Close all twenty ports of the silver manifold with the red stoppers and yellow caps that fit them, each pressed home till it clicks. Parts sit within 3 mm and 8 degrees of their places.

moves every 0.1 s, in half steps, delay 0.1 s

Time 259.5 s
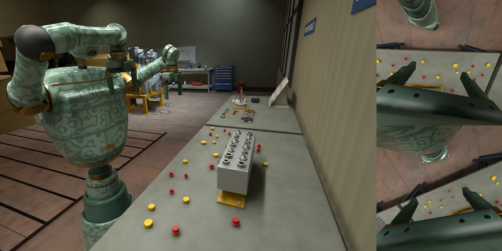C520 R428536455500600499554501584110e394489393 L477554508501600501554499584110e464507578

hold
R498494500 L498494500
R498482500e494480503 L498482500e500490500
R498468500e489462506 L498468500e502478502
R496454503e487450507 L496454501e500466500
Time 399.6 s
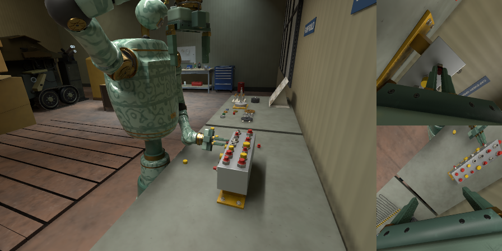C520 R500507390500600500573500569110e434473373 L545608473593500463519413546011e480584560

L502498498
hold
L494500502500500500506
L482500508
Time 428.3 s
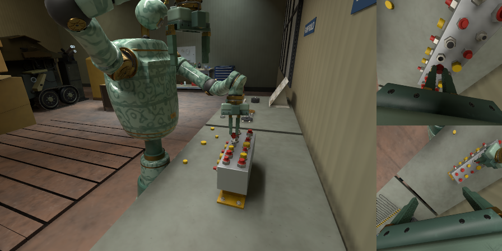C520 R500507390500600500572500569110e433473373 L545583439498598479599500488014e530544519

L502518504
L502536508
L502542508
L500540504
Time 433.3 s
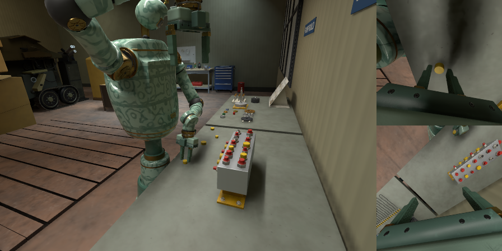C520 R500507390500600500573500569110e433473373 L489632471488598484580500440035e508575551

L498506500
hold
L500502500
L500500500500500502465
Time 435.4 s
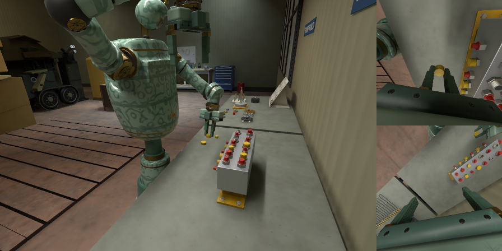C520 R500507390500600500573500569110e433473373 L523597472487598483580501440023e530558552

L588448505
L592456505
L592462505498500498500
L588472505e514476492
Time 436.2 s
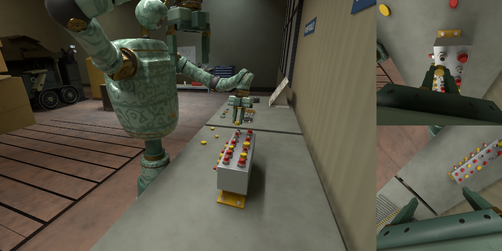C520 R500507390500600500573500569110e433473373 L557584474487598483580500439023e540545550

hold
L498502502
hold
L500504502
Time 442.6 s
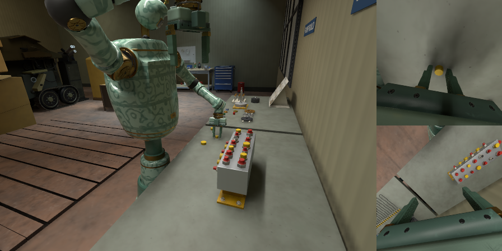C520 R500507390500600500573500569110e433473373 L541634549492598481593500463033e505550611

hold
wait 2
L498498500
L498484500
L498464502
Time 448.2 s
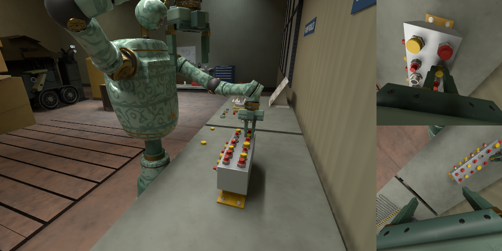C520 R500507390500600500573500569110e433473373 L567596459492598480593500463029e536545532

L498496500
L498492500500500500506
L500480500
L500468506500502500505
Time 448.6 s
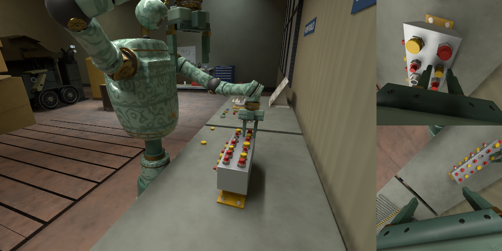C520 R500507390500600500573500569110e433473373 L567596459492598481593500463035e536545532

L494460528500508502500
L486458554498516502500
L481466584498522502500
L475480602498526504500
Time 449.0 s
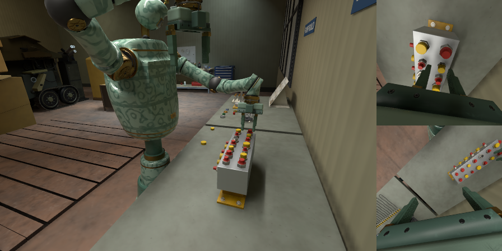C520 R500507390500600500573500569110e433473373 L566588464491598480591500458040e538544538

L475490610498528506500
L473494610498528506500
L473496610498528506500
L473500610498528506500
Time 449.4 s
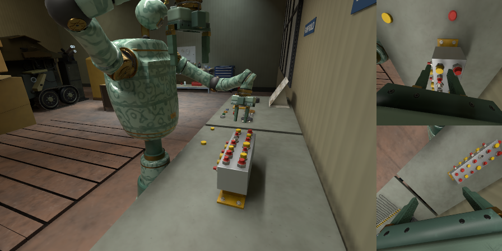C520 R500507390500600500573500569110e433473373 L561585486485597481581501441040e539546560

L473504610498528506500
L473504612498528504500e471498590
L473506612498530504500
L473508610498528506500
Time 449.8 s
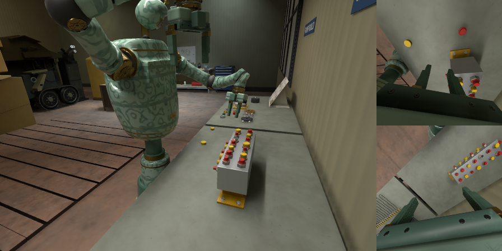C520 R500507390500600500573500569110e433473373 L556585509478596483568502426040e535546581

L473510608500528506500
L473512610500528504500
L473514610498528504500
L473516610498528504500
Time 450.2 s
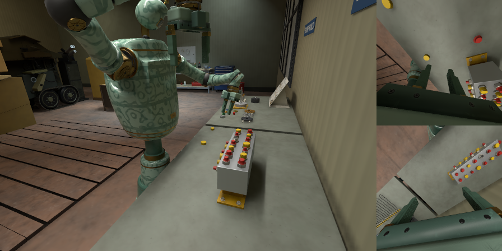C520 R500507390500600500573500569110e433473373 L551587531472595487551503414040e526542599

L473520610498528504500e448476566
L473524608498528504500
L473530606498528504500
L475536604498528504500
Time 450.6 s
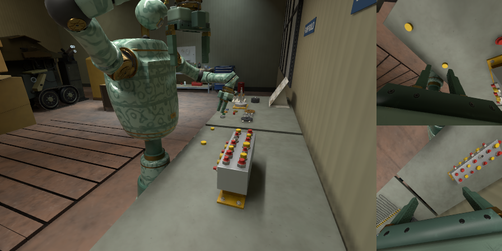C520 R500507390500600500573500569110e433473373 L545591554467594491533502406040e515537613

L477546598498528504500
L479558592500528504500
L481572580500528504500
L484582568498526502500
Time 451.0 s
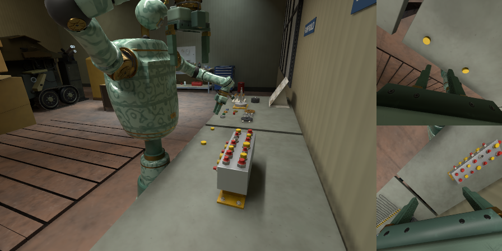C520 R500507390500600500573500569110e433473373 L540601575462593497512502401040e507531621

L488586550498524502500
L490582536498522502500
L494566518500518500500
L496550508500514500500
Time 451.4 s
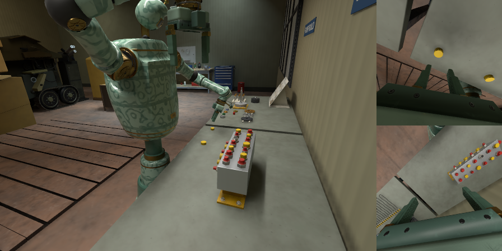C520 R500507390500600500573500569110e433473373 L537618587459591502494500400040e503538620

L500526500
hold
L500500500
L500500500
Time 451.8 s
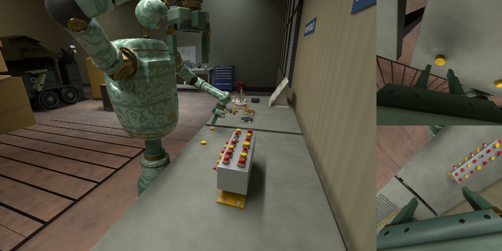C520 R500507390500600500573500569110e433473373 L537625588459591504488500401040e503543617

L500502500
L500516500
L498530502
L498532500
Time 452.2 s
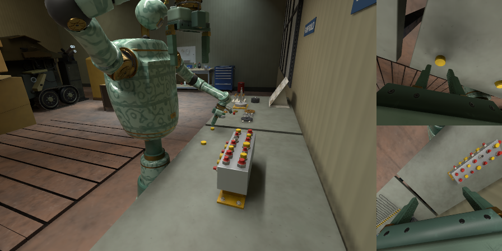C520 R500507390500600500573500569110e433473373 L537626588459591505488500401040e503544617

L500528500
L500520500
L500512500
L500506500
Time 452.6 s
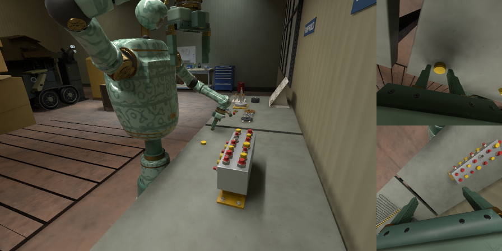C520 R500507390500600500573500569110e433473373 L537632588459591505488500401040e502549614

hold
hold
L498500500500500500460
hold
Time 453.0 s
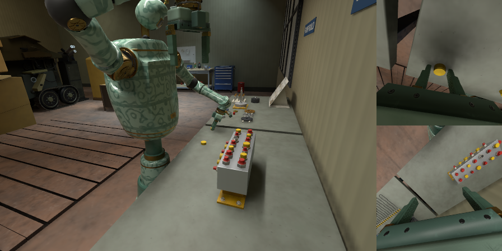C520 R500507390500600500573500569110e433473373 L537633588459591505488500401040e502549614

hold
hold
L500496500
L500484500
L500466494
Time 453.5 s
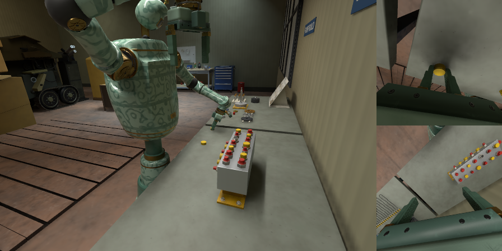C520 R500507390500600500573500569110e433473373 L537633588459591505488500401027e502549614

L502452470500496500500
L504444444500492500500
L507442420500490502500
L509444406500490502500e528510476
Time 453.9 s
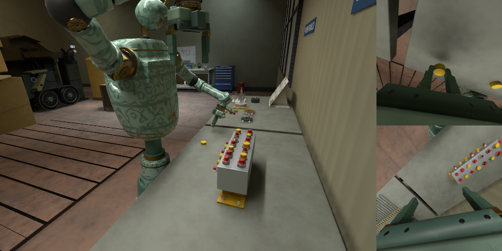C520 R500507390500600500573500569110e433473373 L537624582460592504491500400027e504545616

L509448398500490502500
L507452394500488502500
L507452394500488502500
L509452396498488502500
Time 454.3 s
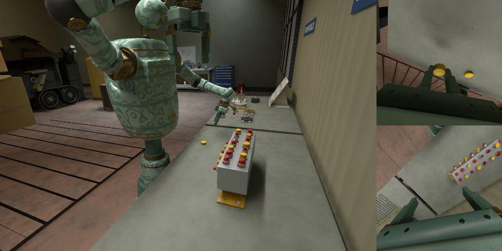C520 R500507390500600500573500569110e433473373 L539613561460591501499501400027e511547610

L509452396498488502500
L509452394500488500500
L509452394500488500500e548510434
L507454394498488500500
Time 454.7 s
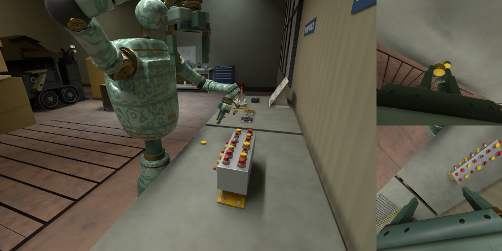C520 R500507390500600500573500569110e433473373 L541603539459591497508501400027e521549598

L507456394498488502500
L509458392500488502500
L509462392500488500500
L509466390500488500500
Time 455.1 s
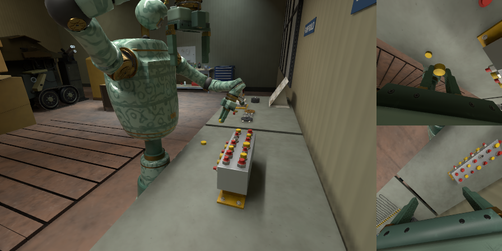C520 R500507390500600500573500569110e433473373 L543594516459591494517501401027e532549583

L509468390498488500500e527498406
L509472388498488500500
L507476388498488498500
L509478388500488498500
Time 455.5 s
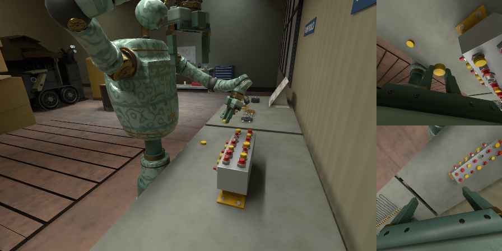C520 R500507390500600500573500569110e434473373 L545588492460591490525501403027e538547563

L509480386500488500500
L509484388498488500500
L509490394498488498500
L507498406498490498500
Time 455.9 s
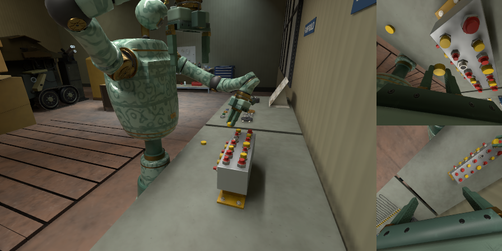C520 R500507390500600500573500569110e433473373 L547583468461591487533501406027e539543540

L505508428498492498500
L504514452498494498500
L504512478
hold
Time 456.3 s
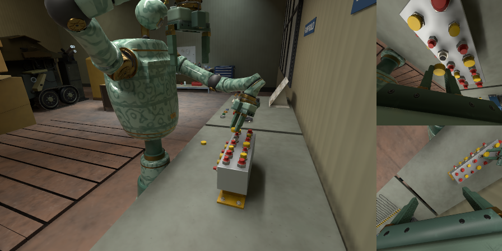C520 R500507390500600500573500569110e433473373 L548584452462591485538501408027e536539524

hold
L500500502
L500504502
L502518504
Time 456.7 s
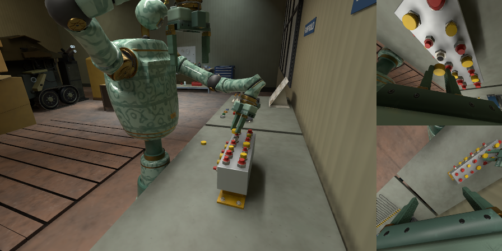C520 R500507390500600500573500569110e433473373 L548585451462591484539500408027e535539524

L506536508
L504542506
L502538502
L500534500
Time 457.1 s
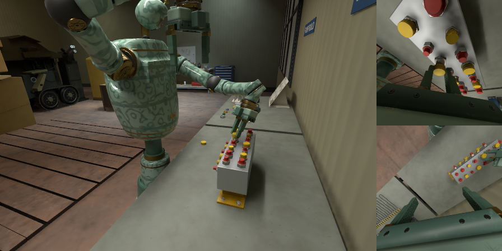C520 R500507390500600500573500569110e433473373 L549591452462591485539500408027e534541523

L500530500500498500500
L500528500
L500530500
hold
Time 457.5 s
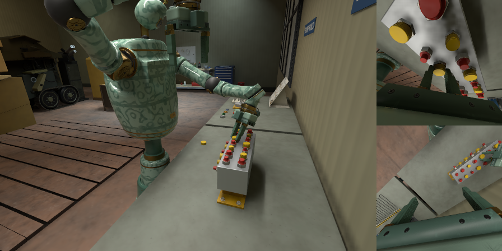C520 R500507391500600500572500569110e433473373 L549595452462591483539500408028e532542522

hold
hold
L502502500
L500502500
L500500500
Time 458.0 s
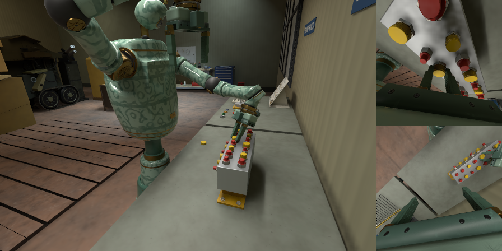C520 R500507391500600500573500569110e433473373 L549595452462591484539501408027e532542522

L500500500500500498510
L500498500
L500496500
hold
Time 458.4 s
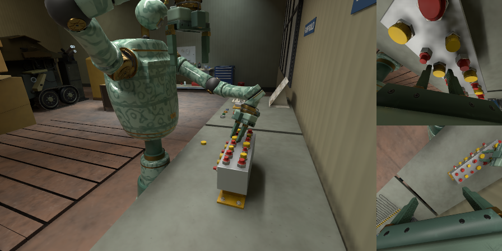C520 R500507390500600500573500569110e433473373 L549595452462591484539500408037e533543523

L500494502500500500506
L498482502
L498466500500500500517
L496444502
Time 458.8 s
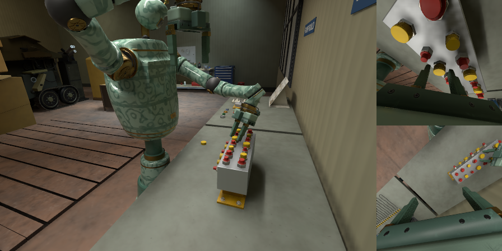C520 R500507390500600500573500569110e433473373 L549594452462591484539500408043e533542523

L492424504
L484410508
L472406512
L460418518
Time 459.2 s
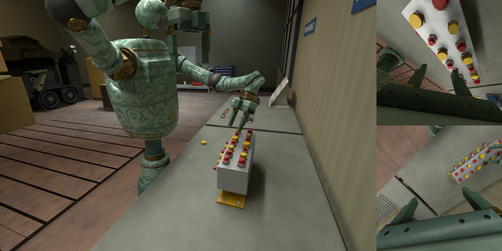C520 R500507390500600500573500569110e433473373 L548579453463591484540500408060e537538526

L450434522
L450462522
L458482520
L474494512
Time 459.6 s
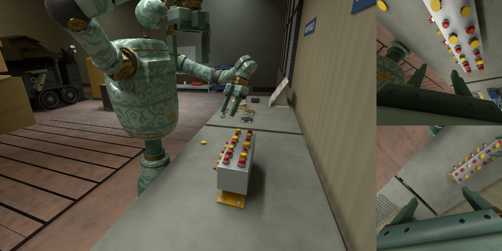C520 R500507390500600500573500569110e433473373 L539565457463592483540499408060e541534533

hold
hold
L500500500500502500500
hold
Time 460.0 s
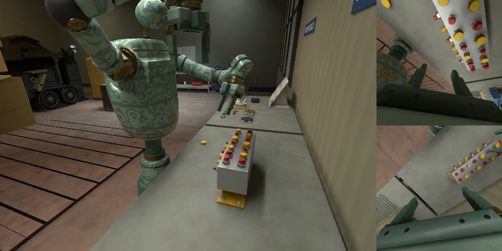C520 R500507390500600500573500569110e433473373 L535565458462591484540500408060e542534535

hold
hold
hold
hold
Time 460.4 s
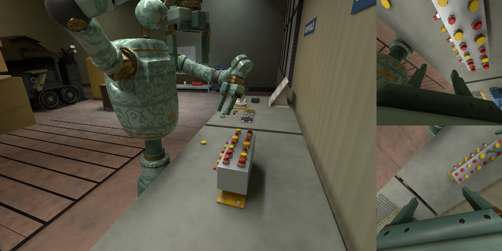C520 R500507390500600500573500569110e433473373 L536565458463591484539500408060e542534535

hold
hold
hold
hold
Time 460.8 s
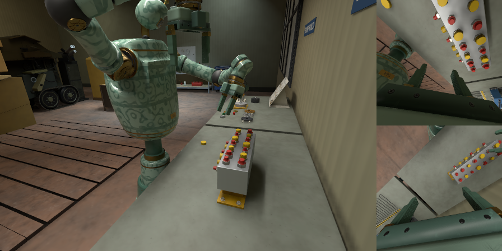C520 R500507390500600500573500569110e433473373 L536565458463591484539500408060e542534535

done
